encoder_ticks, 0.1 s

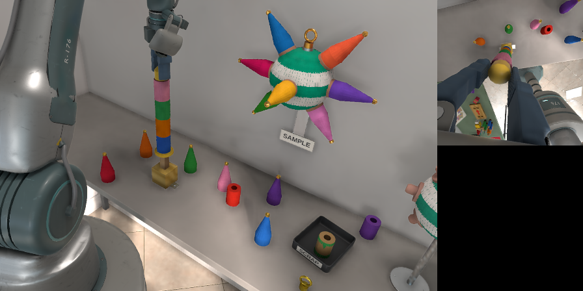R joints -23 28 90 0 62 -129, 565 223 412, 1 0 -100, -46 -89 0, 38. Torso joints 312. Base. Camera -108 -385 799, 70 43 -57, 56 -83 7
1788,2362,3071,2043,2754,576,38,312,0,0,2048

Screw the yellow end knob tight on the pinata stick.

1779,2354,3082,2044,2748,920,30,312,0,0,2048
